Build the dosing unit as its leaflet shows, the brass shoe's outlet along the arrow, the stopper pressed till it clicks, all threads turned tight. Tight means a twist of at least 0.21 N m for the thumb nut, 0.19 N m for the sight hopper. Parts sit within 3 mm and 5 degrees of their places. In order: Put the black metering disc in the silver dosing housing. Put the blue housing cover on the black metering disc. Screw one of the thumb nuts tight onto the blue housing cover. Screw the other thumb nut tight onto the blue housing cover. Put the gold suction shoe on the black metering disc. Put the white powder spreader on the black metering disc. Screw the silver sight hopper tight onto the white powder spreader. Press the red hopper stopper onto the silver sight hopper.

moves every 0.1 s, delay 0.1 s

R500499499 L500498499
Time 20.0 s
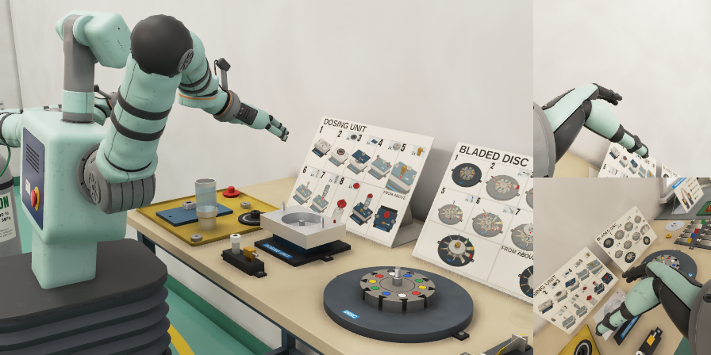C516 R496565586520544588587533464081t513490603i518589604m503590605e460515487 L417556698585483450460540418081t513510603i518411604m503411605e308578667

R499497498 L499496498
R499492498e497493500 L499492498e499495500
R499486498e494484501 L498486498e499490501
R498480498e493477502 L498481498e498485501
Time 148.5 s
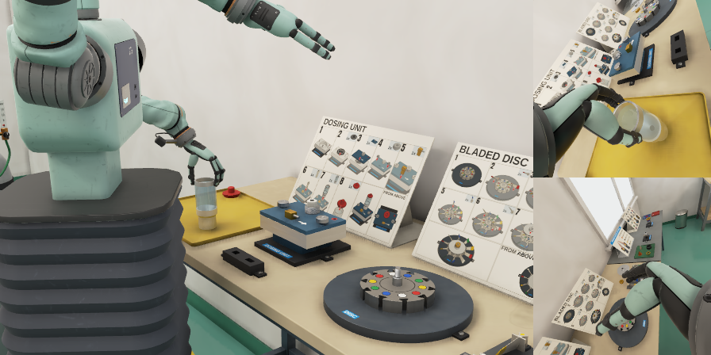C516 R516515517560543567559533426081t513490603i518589604m503590605e433461454 L455616658500600500402500518052t513493605i520429605m505429605e364548664

L529467502500489500500t501479497e516509510
L538466503500486500500
L543468503500483500500
L545469501500482500500
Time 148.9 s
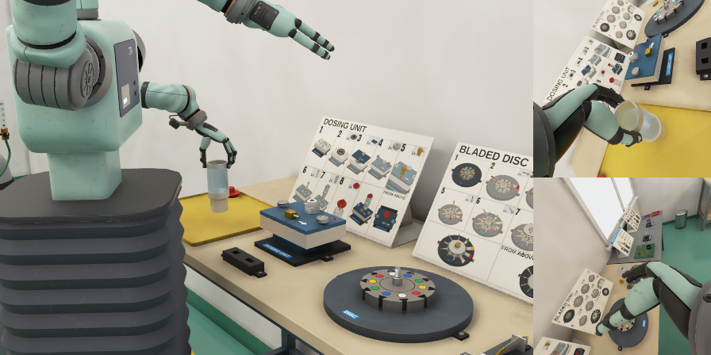C516 R516515517560543567558533426081t513490603i518589604m503590605e433462454 L465604659500600500400500504051t513493605i520429605m505429605e371550668

L545470498500482500500
L544472494500481500500e557503522
L542474489500481500500
L540478482500481499500
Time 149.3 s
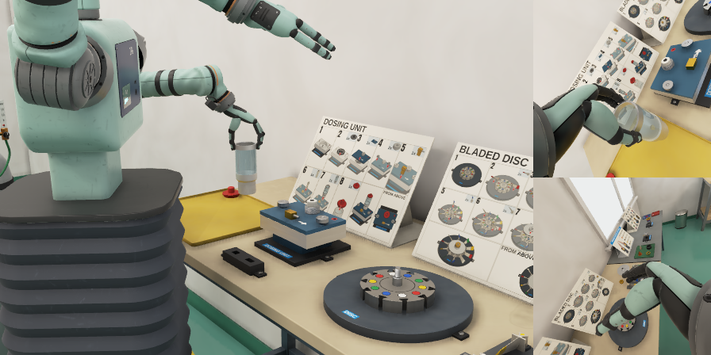C516 R517515518560543567558533426081t513490603i518589604m503590605e433462454 L485592659499600500403499476051t513493605i520429605m505429605e393553679

L537483474500481499500e568499507
L534489465500482499500e570508497
L532493459500482500500e573514487
L533493458500482500500e573516477
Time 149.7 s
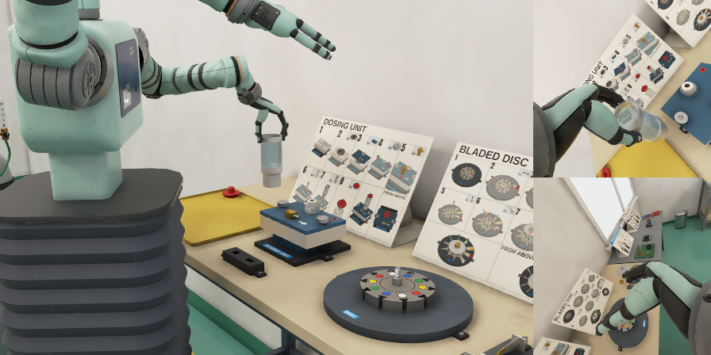C516 R517515518561543567558533426081t513490603i518589604m503590605e433461454 L502586649499600500414499449051t513493605i520429605m505429605e423553682

L535492459500483499500
L537492463500484499500
L536494468500485499500e558486473
L525501479500490499500e538482484
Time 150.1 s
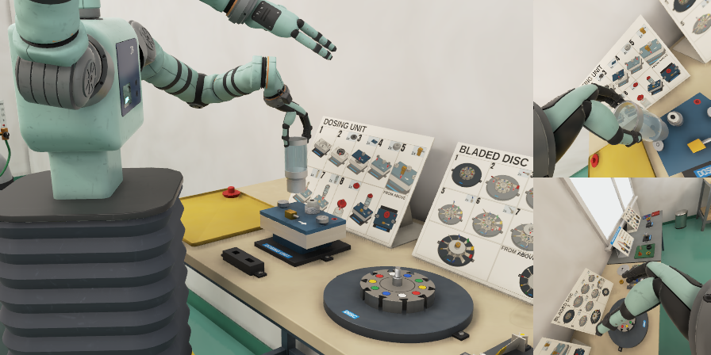C516 R517516517560543567558533426081t513490603i518589604m503590605e433461454 L517584632499600500430499429051t513493605i520429605m505429605e454557671

L512507490500494499500e517491493
L502505497e505498497
L498500500
hold
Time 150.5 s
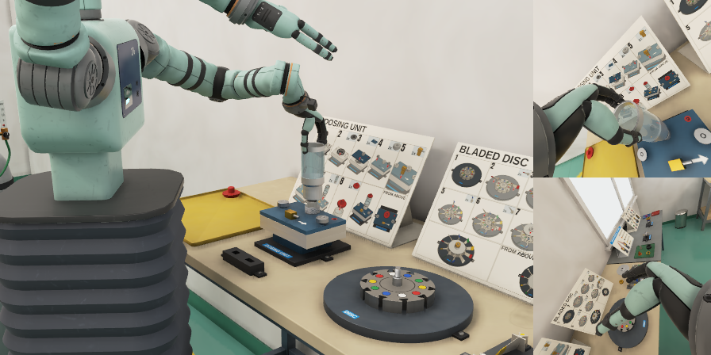C516 R517516517560543567558533426081t513490603i518589604m503590605e433462454 L525587626499600500438500421051t513493605i520429605m505429605e465552666

hold
L500500500500500501500
L501501500500501502500
L500501499501508502500
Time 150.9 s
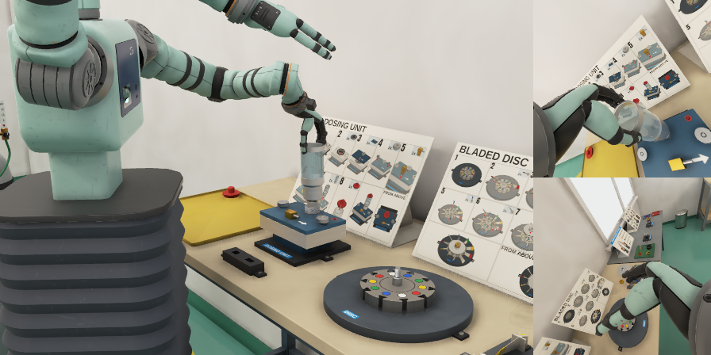C516 R517515517560543567558533426081t513490603i518589604m503590605e433461454 L525587626499600500438499421051t513493605i520429605m505429605e465553666

L498500499501517500500
L498500500500530499500
L498501500499542500500
L498501500500548500500
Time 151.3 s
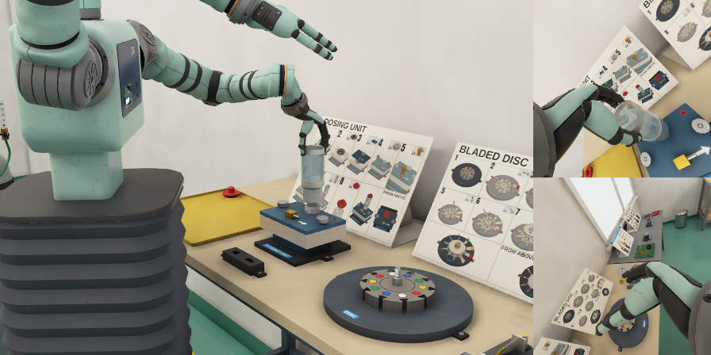C516 R517516517560543567559533426081t513490603i518589604m503590605e433461454 L525589626497600501415498447051t513493605i520429605m505429605e456555671

L498501500500550499500
L499503500499549499500
L500505500499549499500t500479497
L499506499499549499500
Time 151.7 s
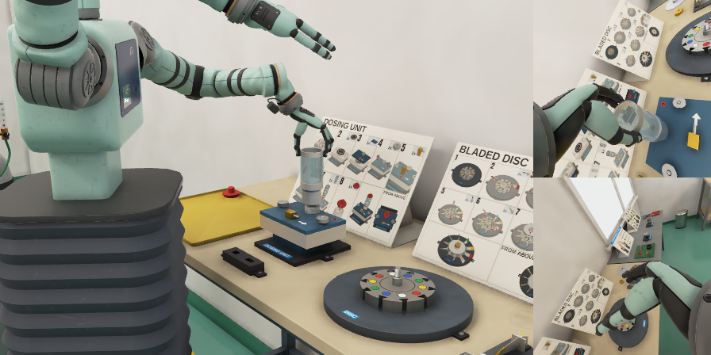C516 R517515518560543567559533426081t513490603i518589604m503590605e433461454 L525591626498600503400498509051t513493605i520429605m505429605e448552677

L499506500499548500500
L499507500499548500500e507503496
L499507499499549500500e516510489
L499503499500549500500
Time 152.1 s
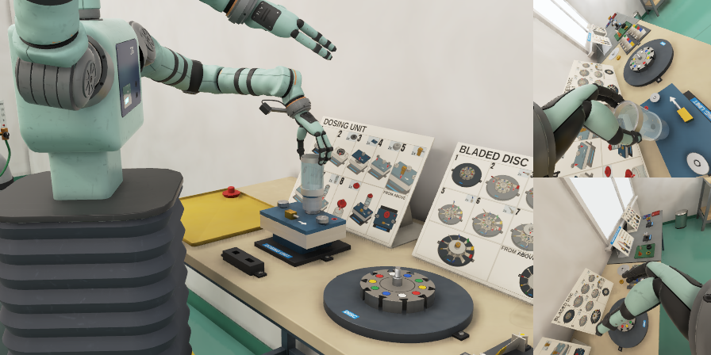C516 R517516517560543567558533426081t513490603i518589604m503590605e433461454 L525595626501600503433498574051t513493605i520429605m505429605e447550678

L499499500500549500500
L499499500500549500500
L499499500500548500500
L499499500501549501500
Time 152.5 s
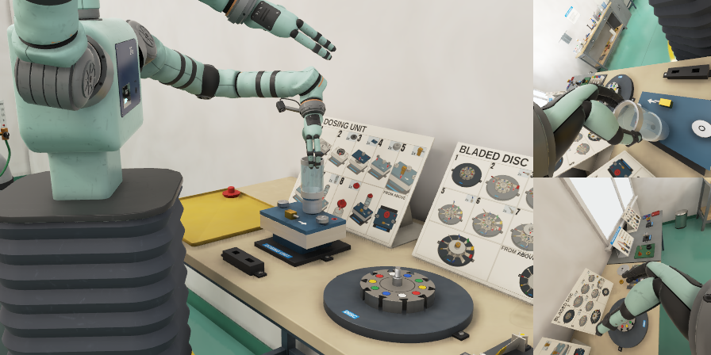C516 R517516517560543567558533426081t513490603i518589604m503590605e433461454 L525596626504600501501499600051t513493604i520429605m505429605e458552671

L499499500501547500500
L499499500501536500500
L499499500501523500500
L499499500501512500500
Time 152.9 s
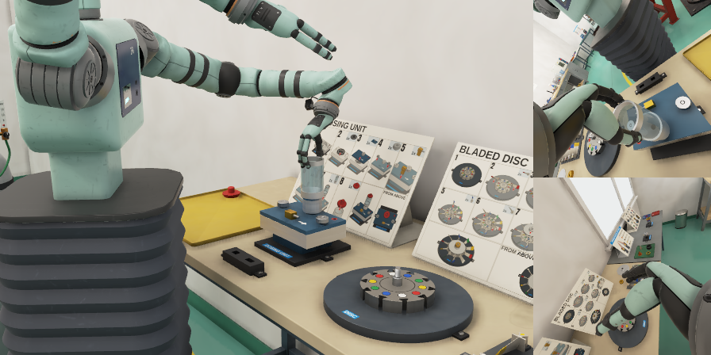C516 R517516517560543567558533426081t513490603i518589604m503590605e433461454 L525596626504600498562499579051t513493604i520429605m505429605e471549662

hold
hold
hold
L497499497501500502500t499484498i499508500m501509499
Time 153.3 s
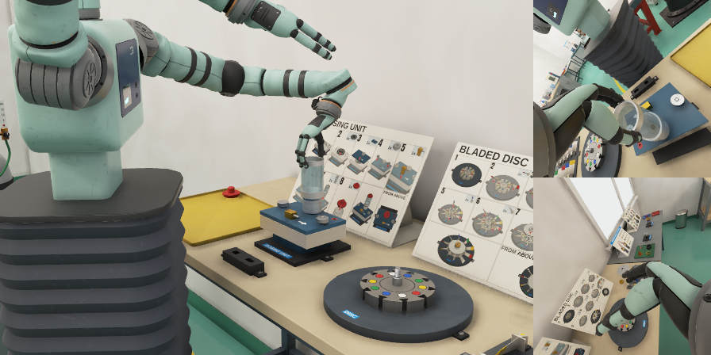C516 R517515517560543567558533426081t513490603i518589604m503590605e433461454 L525596626504600498570499572051t513493604i520429605m505429605e473548661

L495498493502500503500t500495500i500503500m500503500
L499497485501500502500t500499500i500499500m500499500
L503497478t500498500i500496500m500496500
L500498474t499497500i500495500m500495500
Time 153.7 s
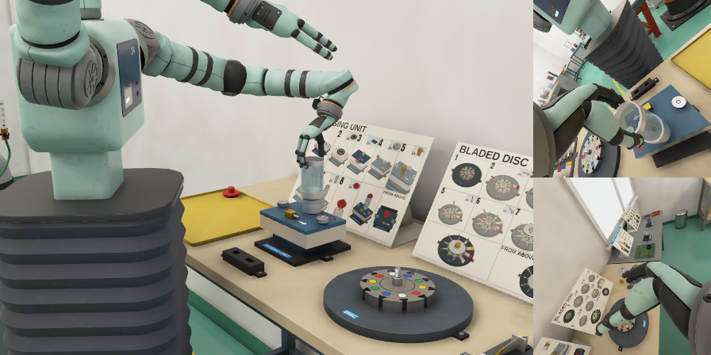C516 R517516518560543567558533426081t513490603i518589604m503590605e433461454 L525596624501600500570499572055t514499604i520431605m505432605e474548659

L493498474t500497500i500496500m500496500
L485498478t502500500i500494500m500494500
L479498485t503500501i500496500
L476498494t504500501m500497500
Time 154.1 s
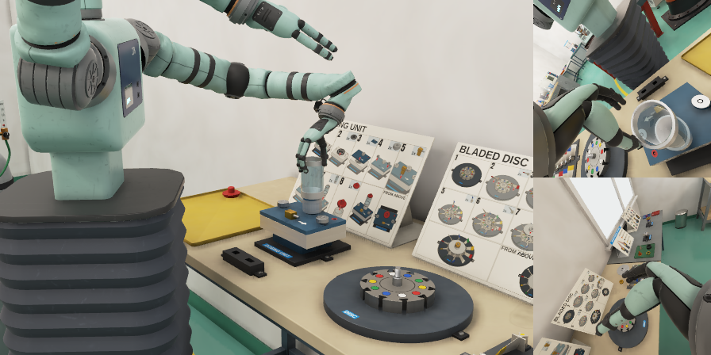C516 R517516517560543567558533426081t513490603i518589604m503590605e433461454 L524596614501600500570499571062t510499604i520425605m505426605e475549657

L476499502t505498501
L478500510t508499501
L482500517500499501500t510501500
L489500522t510505500
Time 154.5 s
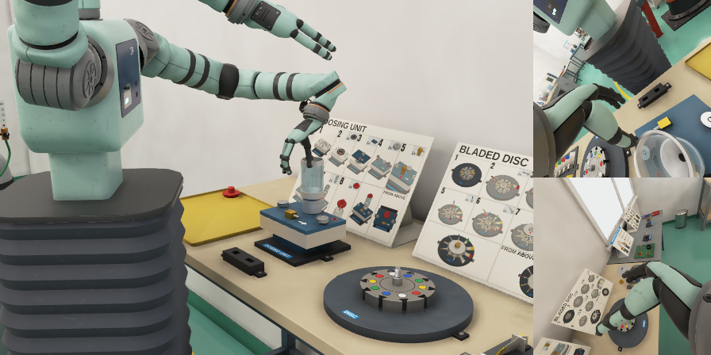C516 R517515517560543567559533426081t513490603i518589604m503590605e433461454 L513596614501600500570499571058t509493605i520423605m505423605e468550664

L496501525t508508499
L505500524t503510499
L512500521t500510499
L517499514t497509499
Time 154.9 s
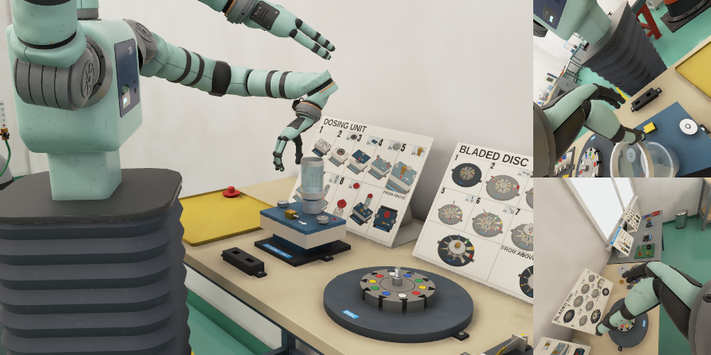C516 R516515517560543567559533426081t513490603i518589604m503590605e433461454 L512596622501600500570500572060t520495605i520423605m505423605e466549667

L520498506t495503499
L520498498t495498500
L518498491
L514498484t497496501
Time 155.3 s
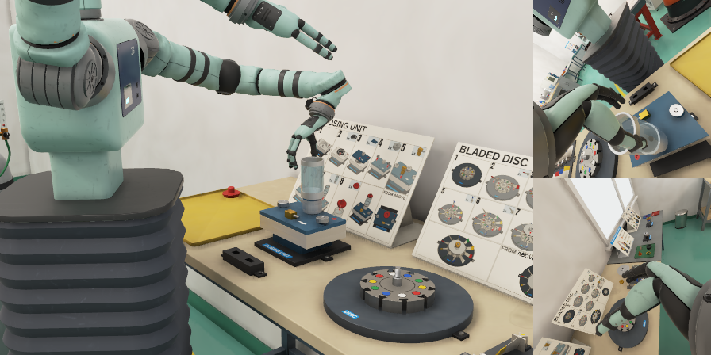C516 R517516517560543567558533426081t513490603i518589604m503590605e433461454 L522596626500600499570501572067t515502604i520423605m505423605e473547661

L509498480t497496501
L502498478t497494501
L494498476
L486498479t499492501
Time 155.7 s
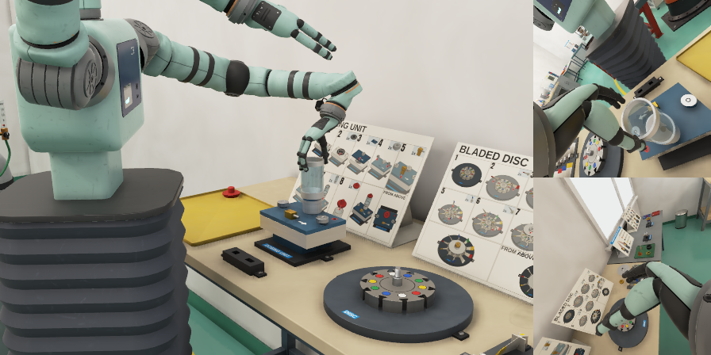C516 R517516518560543567558533426081t513490603i518589604m503590605e433461454 L526596619500600500570500572068t512504604i520423605m505423605e476548657

L480498484t501491501
L476498492t504492501e488508510
L475499501
L477500509t507498500
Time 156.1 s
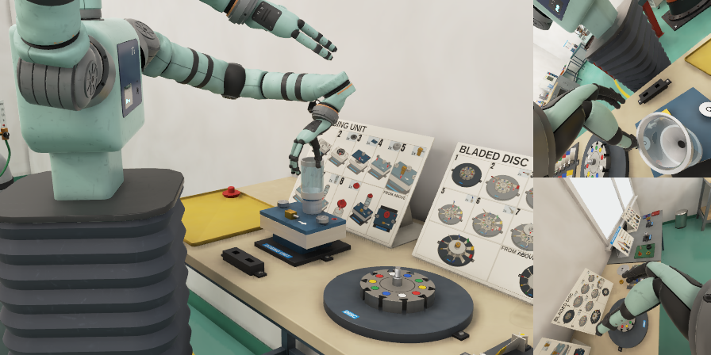C516 R517516517560543567558533426081t513490603i518589604m503590605e433461454 L519596612501600500570499571060t507496605i520423605m505423605e473550659

L481500516t507501500
L489500521t507504500
L496500524t506507500
L504501523t503510500
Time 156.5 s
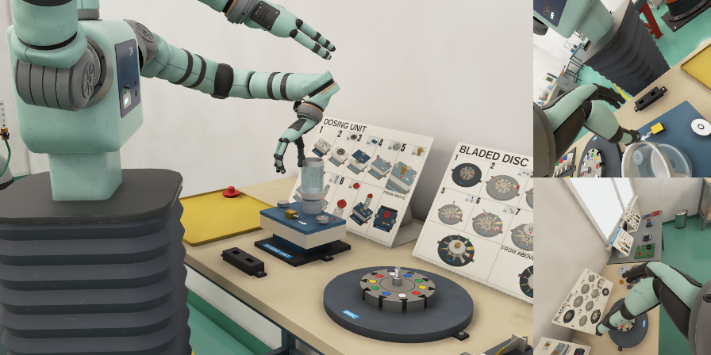C516 R517515517560543567559533426081t513490603i518589604m503590605e433462454 L512596617501600500570499572054t513489605i520423605m505423605e467550666

L511500520t500512499
L517499514t497511499
L521499507t496509499
L521499498t495506499
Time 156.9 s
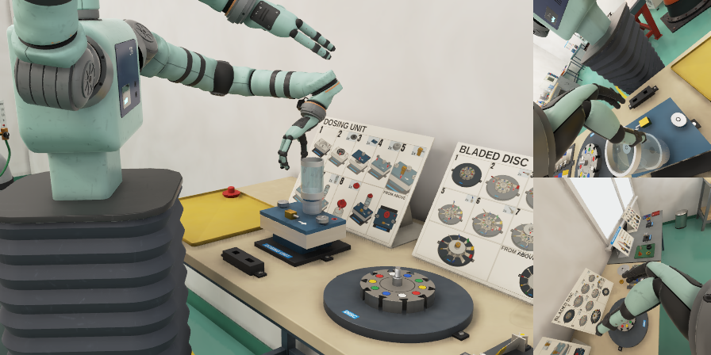C516 R517515518560543567558533426081t513490603i518589604m503590605e433462454 L517596627500600499569500572064t518500604i520423605m505423605e469548664

L518498492t495503499
L510497493t497498500
Lt498496501
Lt500496501
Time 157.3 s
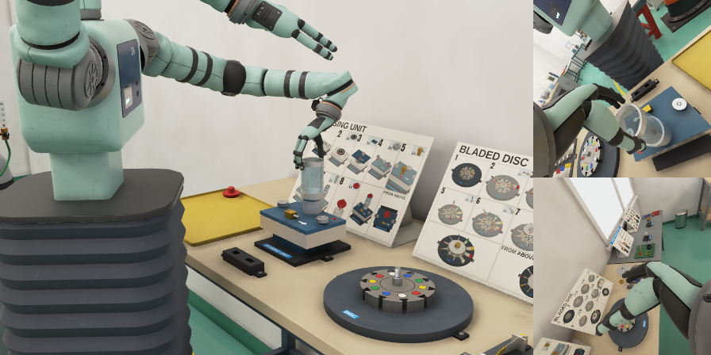C516 R517516517560543567558533426081t513490603i518589604m503590605e433462454 L524596625500600500570500572068t513503604i520423605m505423605e474548660

Lt500496501
Lt500495500
hold
Lt501495500
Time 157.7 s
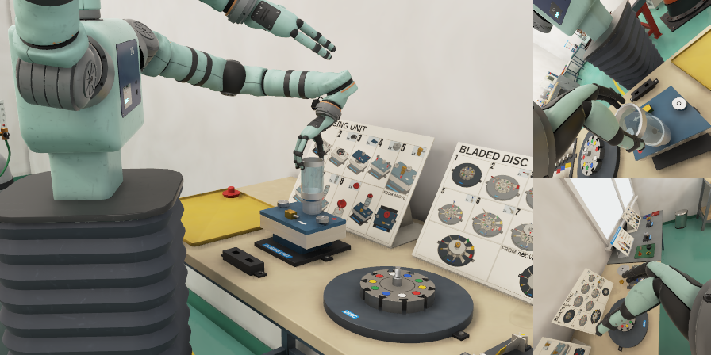C516 R517515518560543567558533426081t513490603i518589604m503590605e433462454 L524596625500600500570500572066t512502604i520423605m505423605e474548660

Lt501495501
L500498494
L504498486t500495501
L503498479t499493501
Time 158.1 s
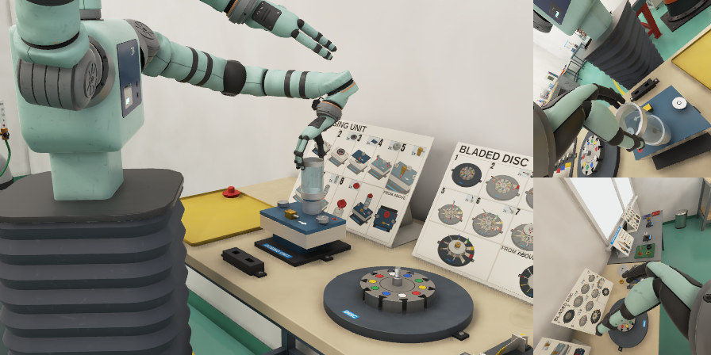C516 R517516518560543567558533426081t513490603i518589604m503590605e433462454 L524596624500600500570500572066t514501604i520423605m505423605e474548660

L498498475
L491499477t500490501
L483499481t502490501
L477498488t504491501
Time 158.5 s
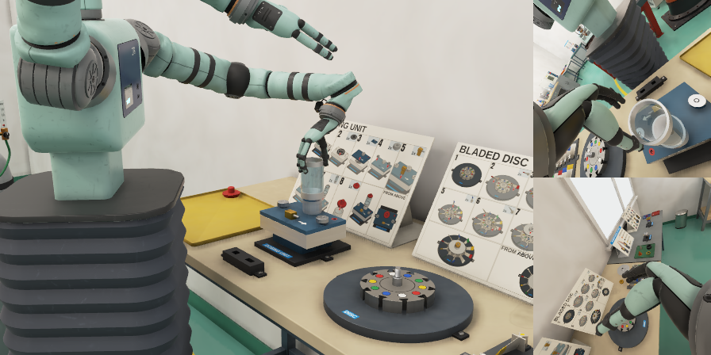C516 R518516517560543567558533426081t513490603i518589604m503590605e433462454 L525597616500600500570500572066t509501604i520423605m505423605e476549657

L475498497t506494500
L477499506t506497500
L480500513t506500500
L486500518t505504500
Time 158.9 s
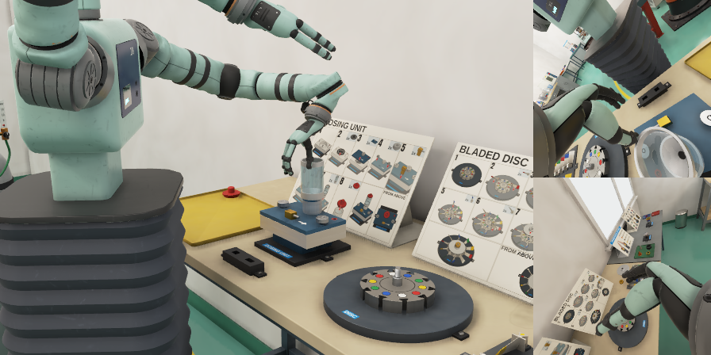C516 R517515517560543567559533426081t513490603i518589604m503590605e433462454 L515596613501600500570499572055t511491604i520423605m505423605e470550662

L493500522t505506500
L500500523t503509500
L507500522t501511500
L514500518t498511500
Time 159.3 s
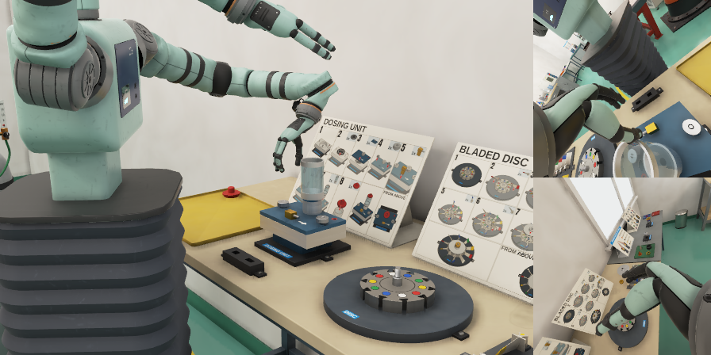C516 R517515517560543567559533426081t513490603i518589604m503590605e433462454 L512596621501600500570500572055t517490605i520423605m505423605e466549667

L520499511t496510499
L522498502t495506499
L521498494t495504499
L517498487t496501499
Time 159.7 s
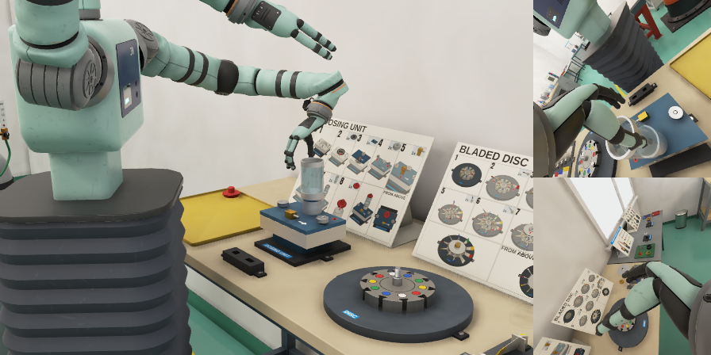C516 R517516518560543567558533426081t513490603i518589604m503590605e433462454 L520597627500600499569501572067t516502604i520423605m505423605e470548664

L512497482t497498500
L505498479t499496500
L498498478t499495501
L490498480t500494501
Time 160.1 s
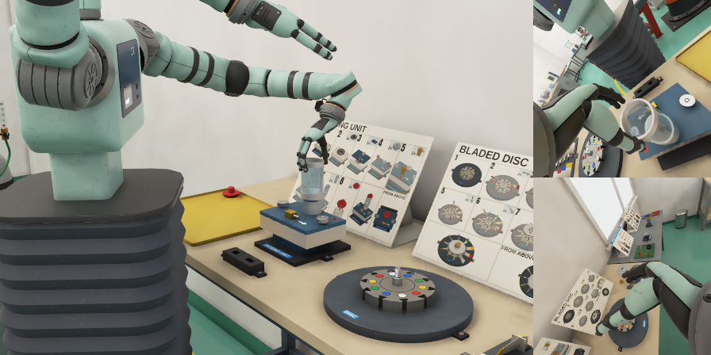C516 R517516517560543567558533426081t513490603i518589604m503590605e433462454 L526597620500600500570500572068t512503604i520423605m505423605e476548657

L483499483t502494501
L478499489t504493501e489509507
L476498496t506493501
L476499505t507495501
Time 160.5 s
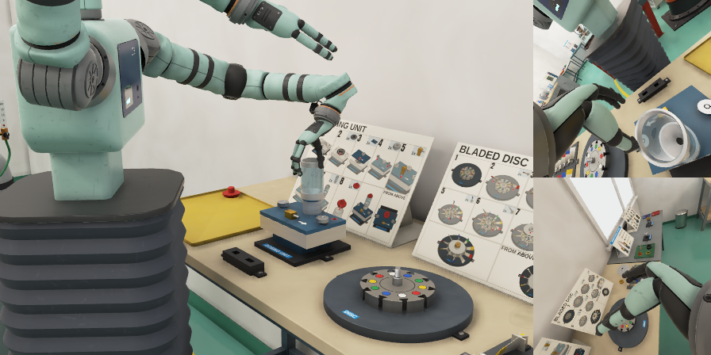C516 R517516517560543567558533426081t513490603i518589604m503590605e433461454 L521597612501600500570499571065t507500604i520423605m505423605e474550658

L479500514t508498501
L485500520t508501501
L492500524t507505500
L496500523t505508500
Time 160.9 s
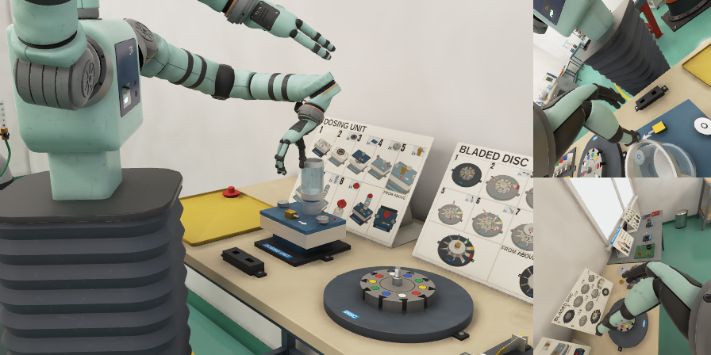C516 R516515517560543567559533426081t513490603i518589604m503590605e433461454 L512596616501600500570499572055t513491605i520423605m505423605e467551665

L497500518t502509499
L502499514t498506499
L509498514t496502499
L516498512t496500500
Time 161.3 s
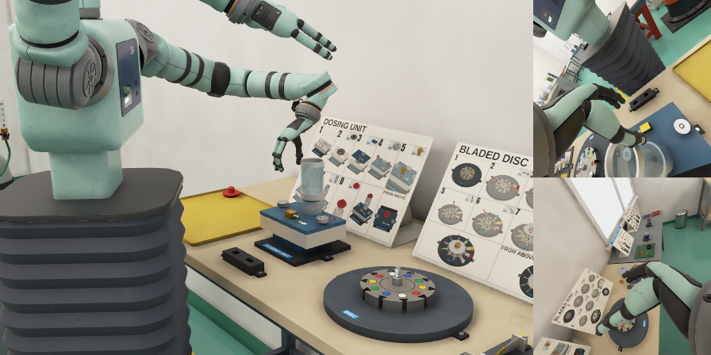C516 R517516518560543567558533426081t513490603i518589604m503590605e433461454 L512597625500600500569500572063t517498605i520423605m505423605e464549668

L521498508t497500500
L523498501
L523499493
L517499492
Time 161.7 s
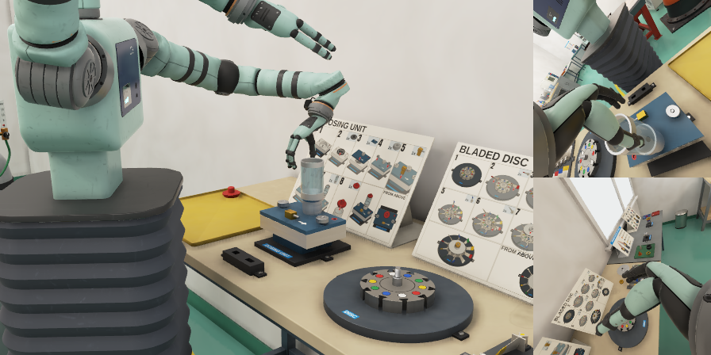C516 R517515517560543567558533426081t513490603i518589604m503590605e433461454 L521597628500600499570501572064t513499604i520423605m505423605e470548663

L507498495
hold
hold
hold
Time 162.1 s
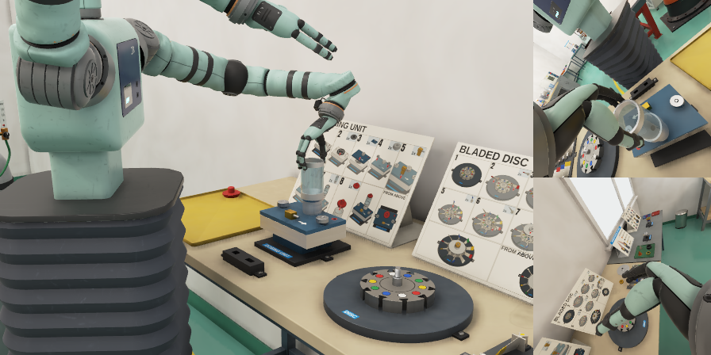C516 R517516517560543567558533426081t513490603i518589604m503590605e433461454 L525597626500600500570500572064t513499604i520423605m505423605e474548659

hold
L500499500500492500500
L500499500500482500500
L498499500500468500500
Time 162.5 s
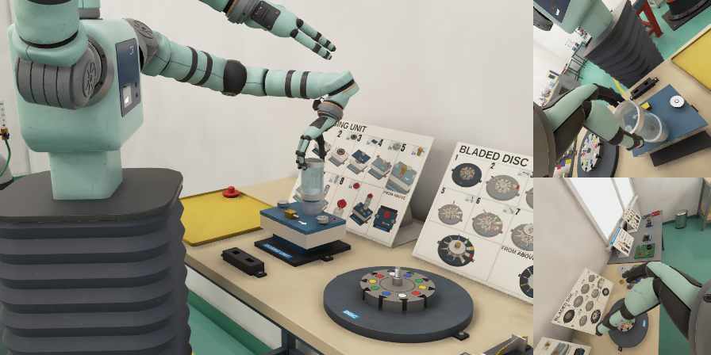C516 R517515517560543567559533426081t513490603i518589604m503590605e433461454 L525597626500600500566500575064t513499604i520423605m505423605e474548660

L498498500500454500500
L498498500499448500500
L498498500499447499500
L499498500500447499500
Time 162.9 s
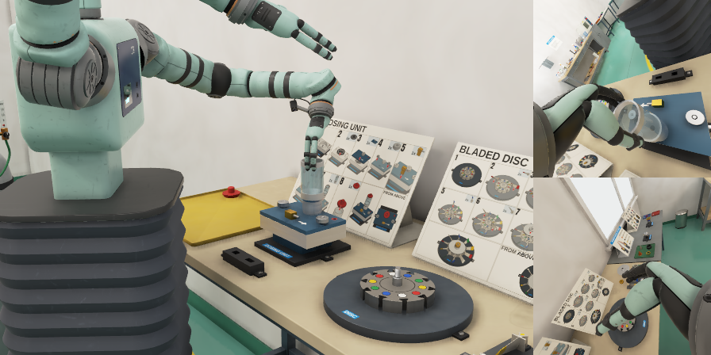C516 R517516517560543567559533426081t513490603i518589604m503590605e433461454 L525597626500600501509500600064t513499604i520423605m505423605e461550669

L499498500499446499500e467498519
L499499499499446499500
L499499498499447499500
L498498498499448499500e489503503
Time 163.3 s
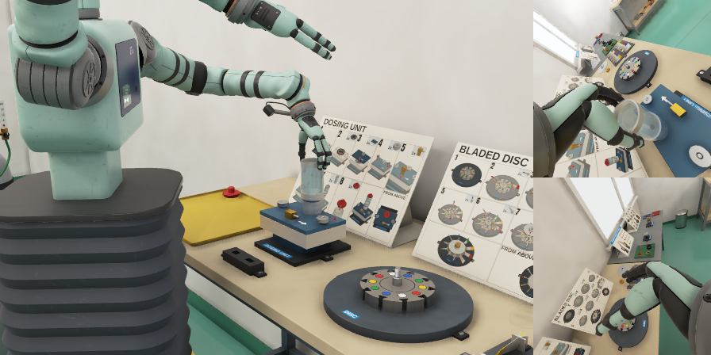C516 R517516518560543567559533426081t513490603i518589604m503590605e433461454 L525597627499600501434499575064t513499604i520423605m505423605e447549678

L498498498499447499500
L499498498500446499500
L500497499501448499500
L501497499501461499500
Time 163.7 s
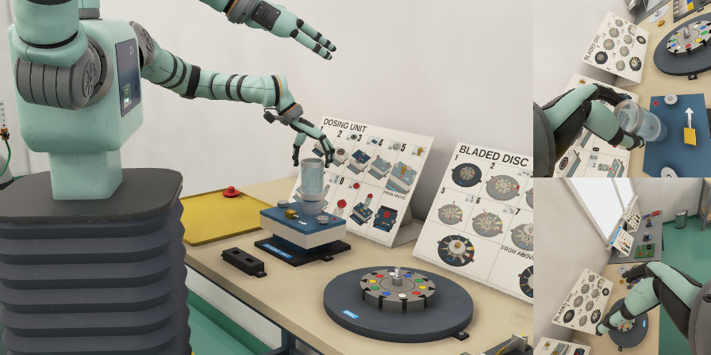C516 R517516517560543567558533426081t513490603i518589604m503590605e433461454 L525597626499600499400499505064t513499604i520423605m505423605e446553677

L500498499501476499500
L499498499501488499500
hold
hold
